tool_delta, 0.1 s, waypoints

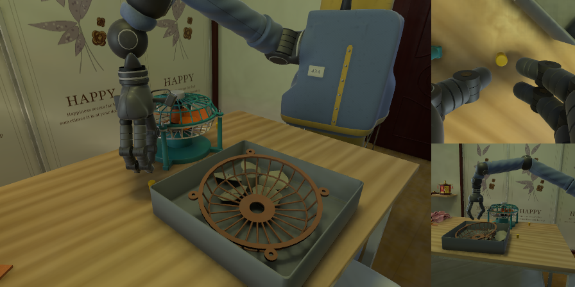R -163 302 553, 4 100 -6, -13 -6 -99, 25, tips 0 -24 177, 15 23 178, -15 23 178. Base. Camera 384, 0 43 90, 100 1 0

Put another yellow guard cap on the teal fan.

R499499514499500501501t500499500i500500500m500499499 B500500500
